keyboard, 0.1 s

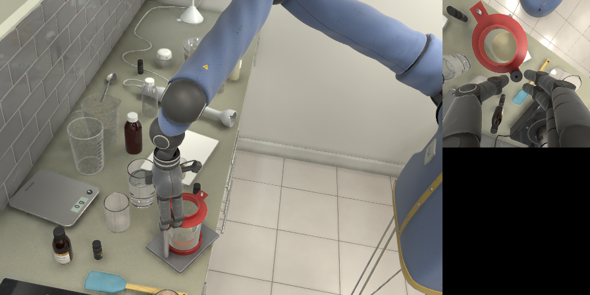R -60 927 790, 0 100 -1, 33 -1 -94, 27, tips 0 -26 176, 15 24 178, -15 24 178. Base. Camera 2022, 6 66 75, 100 -8 0

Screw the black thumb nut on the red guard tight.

> d1 w2 x1
